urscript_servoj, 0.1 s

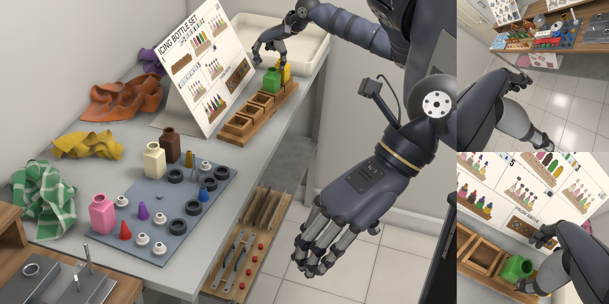R joints -41 20 75 95 48 -61 -7, 74 -717 143, -3 -2 -100, 56 -83 0, 62, tips 15 8 124, 23 85 126, 6 85 126, -10 40 63, -22 39 56. L joints 79 53 -58 124 63 -97 61, 498 201 437, 0 0 -100, -100 0 0, 96, tips 15 12 123, 21 -106 124, 4 -106 125, -13 -107 122, -28 -104 102. Torso joints 888. Camera 856 610 997, -34 -71 -62, -90 44 0
servoj([-0.7204, 0.3526, 1.3108, 1.6629, 0.8361, -1.0715, -0.1256]) # right
rq_move(90) # right
set_thumb([0.015, 0.008, 0.124]) # right
set_index([0.023, 0.085, 0.126]) # right
set_middle([0.006, 0.085, 0.126]) # right
set_ring([-0.010, 0.040, 0.063]) # right
set_little([-0.022, 0.039, 0.056]) # right
servoj([1.3804, 0.9243, -1.0112, 2.1616, 1.0970, -1.6990, 1.0670]) # left
rq_move(0) # left
set_thumb([0.015, 0.012, 0.123]) # left
set_index([0.021, -0.106, 0.124]) # left
set_middle([0.004, -0.106, 0.125]) # left
set_ring([-0.013, -0.107, 0.122]) # left
set_little([-0.028, -0.104, 0.102]) # left
set_torso([0.888])

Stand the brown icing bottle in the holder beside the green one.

servoj([-0.7327, 0.3917, 1.3265, 1.7815, 0.8078, -1.1850, -0.0069]) # right
rq_move(92) # right
set_thumb([0.015, 0.009, 0.124]) # right
set_ring([-0.010, 0.040, 0.065]) # right
set_little([-0.021, 0.039, 0.057]) # right
servoj([1.3805, 0.9223, -1.0120, 2.1592, 1.0961, -1.6990, 1.0664]) # left
